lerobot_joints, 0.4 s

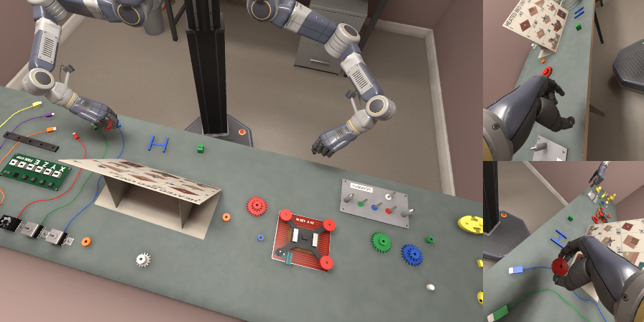R joints 101 84 -103 96 120 -75 -91, 310 -386 117, 0 0 -100, 20 98 0, 35, tips 16 20 124, 24 70 126, 6 70 125, -10 43 56, -22 41 51. L joints 67 72 -80 58 106 -87 -89, 483 396 115, 0 0 -100, -22 97 0, 35, tips 14 -13 124, 15 -81 125, 6 -44 74, -10 -40 66, -21 -39 59. Torso joints 618. Base. Camera 929 24 921, -46 8 -88, 10 99 3
{"right_j1.pos": 100.6, "right_j2.pos": 83.6, "right_j3.pos": -103.5, "right_j4.pos": 95.7, "right_j5.pos": 120.3, "right_j6.pos": -74.7, "right_j7.pos": -91.1, "right_grip.pos": 36, "right_thumb_x.pos": 15.9, "right_thumb_y.pos": 20.0, "right_thumb_z.pos": 124.4, "right_index_x.pos": 24.3, "right_index_y.pos": 69.9, "right_index_z.pos": 125.8, "right_middle_x.pos": 6.3, "right_middle_y.pos": 70.1, "right_middle_z.pos": 125.4, "right_ring_x.pos": -9.9, "right_ring_y.pos": 43.0, "right_ring_z.pos": 56.0, "right_little_x.pos": -21.9, "right_little_y.pos": 41.5, "right_little_z.pos": 51.0, "left_j1.pos": 67.0, "left_j2.pos": 71.8, "left_j3.pos": -80.0, "left_j4.pos": 58.2, "left_j5.pos": 106.3, "left_j6.pos": -87.2, "left_j7.pos": -88.6, "left_grip.pos": 36, "left_thumb_x.pos": 14.4, "left_thumb_y.pos": -12.5, "left_thumb_z.pos": 124.3, "left_index_x.pos": 15.3, "left_index_y.pos": -80.6, "left_index_z.pos": 125.4, "left_middle_x.pos": 5.9, "left_middle_y.pos": -43.7, "left_middle_z.pos": 74.2, "left_ring_x.pos": -9.8, "left_ring_y.pos": -40.3, "left_ring_z.pos": 65.8, "left_little_x.pos": -21.3, "left_little_y.pos": -38.9, "left_little_z.pos": 59.5, "t1.pos": 617.8, "forward.pos": 0.0, "left.pos": 0.0, "turn_left.pos": 0.0}

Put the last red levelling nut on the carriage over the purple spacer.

{"right_j1.pos": 100.4, "right_j2.pos": 83.6, "right_j3.pos": -103.5, "right_j4.pos": 95.6, "right_j5.pos": 120.2, "right_j6.pos": -74.7, "right_j7.pos": -91.1, "right_grip.pos": 21, "right_thumb_x.pos": 17.6, "right_thumb_y.pos": 38.0, "right_thumb_z.pos": 120.4, "right_index_x.pos": 22.8, "right_index_y.pos": 59.5, "right_index_z.pos": 123.5, "right_middle_x.pos": 6.2, "right_middle_y.pos": 61.9, "right_middle_z.pos": 123.0, "right_ring_x.pos": -10.2, "right_ring_y.pos": 42.4, "right_ring_z.pos": 55.8, "right_little_x.pos": -21.2, "right_little_y.pos": 40.6, "right_little_z.pos": 51.7, "left_j1.pos": 66.9, "left_j2.pos": 71.8, "left_j3.pos": -80.0, "left_j4.pos": 58.0, "left_j5.pos": 106.4, "left_j6.pos": -87.2, "left_j7.pos": -88.6, "left_grip.pos": 36, "left_thumb_x.pos": 14.6, "left_thumb_y.pos": -12.8, "left_thumb_z.pos": 124.3, "left_index_x.pos": 15.4, "left_index_y.pos": -80.2, "left_index_z.pos": 125.4, "left_middle_x.pos": 5.9, "left_middle_y.pos": -43.8, "left_middle_z.pos": 74.1, "left_ring_x.pos": -9.9, "left_ring_y.pos": -40.4, "left_ring_z.pos": 65.7, "left_little_x.pos": -20.7, "left_little_y.pos": -39.0, "left_little_z.pos": 59.0, "t1.pos": 617.8, "forward.pos": 25.2, "left.pos": 76.9, "turn_left.pos": -3.5}
